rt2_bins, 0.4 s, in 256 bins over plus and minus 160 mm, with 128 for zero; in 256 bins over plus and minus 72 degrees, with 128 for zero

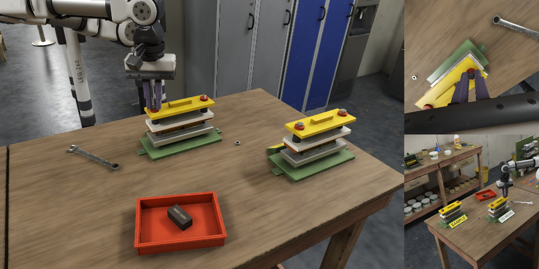R 619 -41 997, 1 -1 -100, -48 -88 1, 13. Base. Camera 1266 -254 1343, -74 40 -55, 47 88 1

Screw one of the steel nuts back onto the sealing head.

0 128 128 128 129 128 65 235 128 128 128
